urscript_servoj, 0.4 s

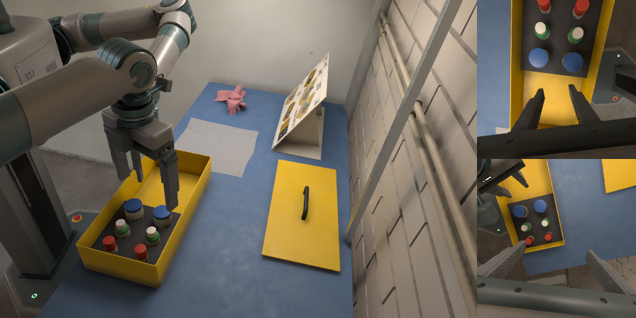R joints 124 61 -103 111 -69 100 -7, 509 -367 294, 0 0 -100, 84 -54 0, 128. L joints 107 -7 -100 96 105 -76 14, 457 -178 146, 0 0 -100, -100 -7 0, 52. Torso joints 646. Base. Camera 684 -831 765, 1 78 -63, 100 4 6
servoj([2.1673, 1.0617, -1.8028, 1.9432, -1.2032, 1.7373, -0.1229]) # right
rq_move(0) # right
servoj([1.8607, -0.1181, -1.7485, 1.6740, 1.8399, -1.3320, 0.2357]) # left
rq_move(151) # left
set_torso([0.646])
set_base([0.000, 0.000, 0.0000])

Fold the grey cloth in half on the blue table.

servoj([2.1673, 1.0638, -1.8030, 1.9440, -1.2037, 1.7375, -0.1238]) # right
servoj([1.8360, 0.0951, -1.7953, 1.7185, 1.8130, -1.3436, 0.0037]) # left
set_base([0.000, 0.000, 0.0001])
